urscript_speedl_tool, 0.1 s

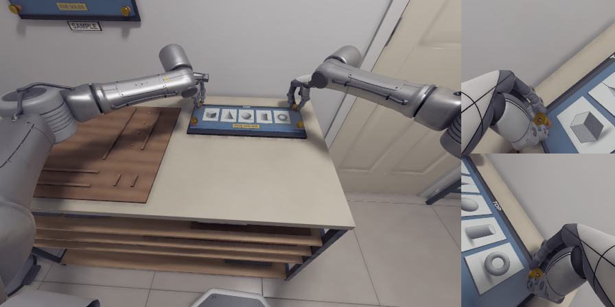R 255 458 661, 0 100 0, -45 0 89, 15, tips 16 36 133, 25 64 135, 6 70 136, -11 46 61. L -127 461 685, 0 100 0, -15 0 -99, 15, tips 16 -35 134, 26 -67 135, 6 -66 135, -11 -47 60. Base. Camera 507, 0 75 66, 100 0 0

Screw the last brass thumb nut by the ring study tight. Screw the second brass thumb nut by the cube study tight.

speedl(in_tool([-0.002, -0.001, -0.003, -0.02, 0.03, 0.74]), a=5) # right
rq_move(254) # right
set_thumb([0.000, 0.000, 0.000]) # right
set_index([0.004, 0.011, 0.008]) # right
set_middle([-0.001, -0.010, -0.006]) # right
set_ring([0.000, 0.000, 0.000]) # right
speedl(in_tool([-0.002, -0.012, -0.008, 0.08, 0.02, 0.48]), a=5) # left
rq_move(254) # left
set_thumb([0.000, 0.000, 0.000]) # left
set_index([0.000, 0.000, 0.000]) # left
set_middle([0.000, 0.000, 0.000]) # left
set_ring([0.000, 0.000, 0.000]) # left
set_base([0.000, 0.000, 0.00])
